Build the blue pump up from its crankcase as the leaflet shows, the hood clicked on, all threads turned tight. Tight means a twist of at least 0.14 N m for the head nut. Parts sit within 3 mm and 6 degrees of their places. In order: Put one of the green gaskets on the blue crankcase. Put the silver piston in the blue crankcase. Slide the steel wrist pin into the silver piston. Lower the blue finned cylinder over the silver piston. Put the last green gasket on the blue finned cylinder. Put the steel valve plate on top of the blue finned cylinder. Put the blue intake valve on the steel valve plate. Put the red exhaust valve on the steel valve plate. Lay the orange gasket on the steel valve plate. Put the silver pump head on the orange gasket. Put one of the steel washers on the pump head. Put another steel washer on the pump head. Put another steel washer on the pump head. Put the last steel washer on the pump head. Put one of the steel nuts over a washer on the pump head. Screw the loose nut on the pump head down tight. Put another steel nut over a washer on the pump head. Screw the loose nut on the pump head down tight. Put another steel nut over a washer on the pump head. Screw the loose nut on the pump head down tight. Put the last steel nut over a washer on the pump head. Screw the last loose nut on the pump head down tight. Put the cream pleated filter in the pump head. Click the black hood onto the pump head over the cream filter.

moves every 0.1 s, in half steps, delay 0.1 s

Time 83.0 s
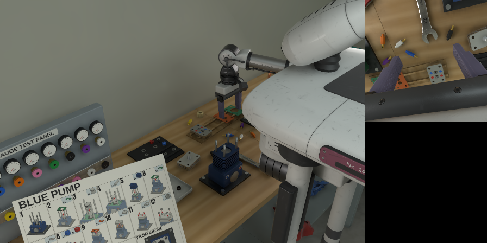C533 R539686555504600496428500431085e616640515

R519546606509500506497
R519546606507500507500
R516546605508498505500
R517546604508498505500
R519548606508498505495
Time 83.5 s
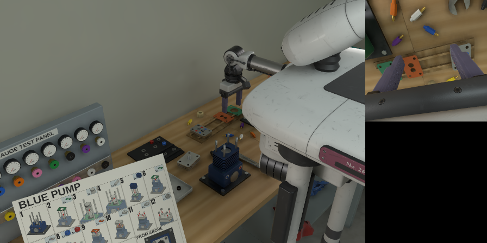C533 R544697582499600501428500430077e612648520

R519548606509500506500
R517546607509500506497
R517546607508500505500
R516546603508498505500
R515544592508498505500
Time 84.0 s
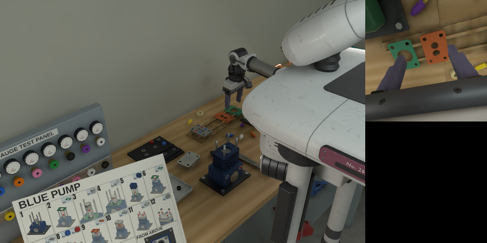C533 R549708608493600506428500430069e600655528

R512538577
R507534550504500502500
R501532525
R500522507
hold
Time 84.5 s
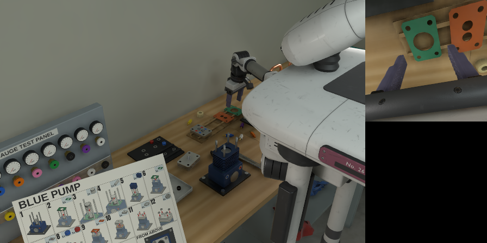C533 R551717624490599509429500430069e586660533

hold
hold
R503508498
R507518496500498500500
R509530495
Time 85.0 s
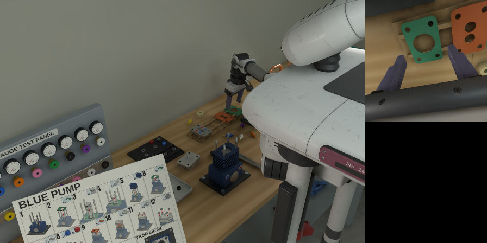C533 R552719624490599510429500430069e586661533

R504534495500498500500
R502532496500498500500
R502522499
R500510500
hold
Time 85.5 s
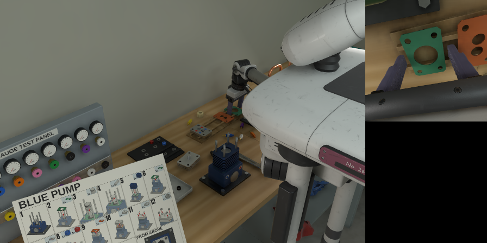C533 R553726624490599510430500428069e588665532

hold
R500500500500500500484
hold
hold
hold
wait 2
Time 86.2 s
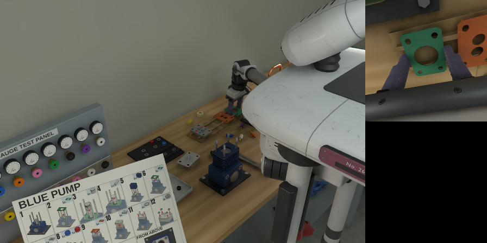C533 R553726624490599510430500428057e588665532

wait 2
R500488500
R501474497500498500500
R496458479500490500500
R493450458500480500500
R486448428500470500500
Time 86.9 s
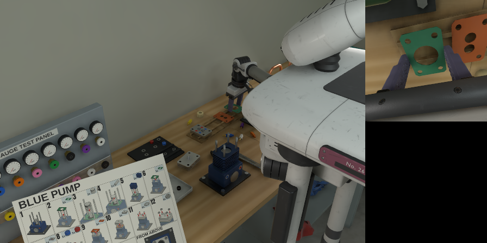C533 R552720621490599509433500425057e590663532

R484448409498464501500
R481450397498460501500
R479450393498458501500e567486463
R479450393498458501500
R479450393497458502500
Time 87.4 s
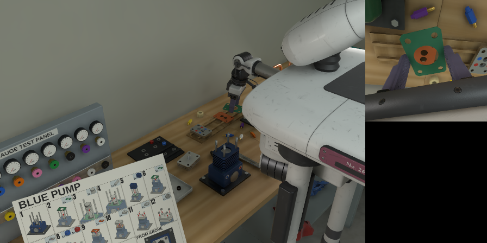C533 R548707598488599507461501408057e609657523

R480450395497458502500
R480450395498458501500
R480448395498458501500
R479450393497458499500
R480450395497458499500
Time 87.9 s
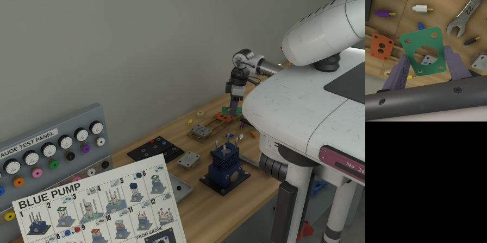C533 R543695571486599501496501400057e620652515

R480452395498458501500
R480454392498458501500
R479458391498458501500
R478464389500458500500
R480472388498458501500
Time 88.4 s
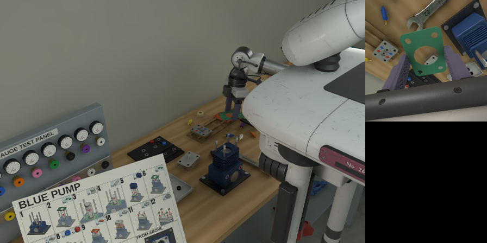C533 R539684544487599496532501405057e626648509

R479482386497458499500
R480490388497458499500
R481496397498462501500
R484500413498468501500
R488510442498478501500
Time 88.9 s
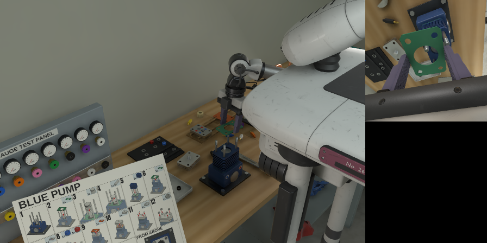C533 R534681517489599492562500422057e627647508

R492516468498488501500
R497514488
hold
R500500500
hold
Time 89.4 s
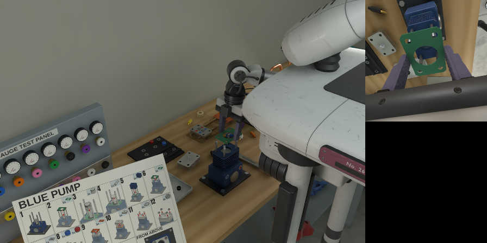C533 R533683511490599491568500427057e626649509

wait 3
R496504498
R495506496
R494508494500498500500
R494508494
R493508497
